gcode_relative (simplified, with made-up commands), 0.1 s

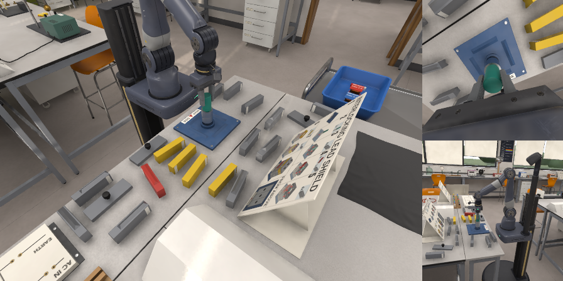R 365 -55 135, 0 -1 -100, -17 -99 1, 35. Base. Camera 820 -595 644, -44 54 -72, 79 61 -3

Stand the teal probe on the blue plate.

G91 G1 X0.7 Y0.1 Z-5.0 A0.0 B0.0 C0.0 S0.0
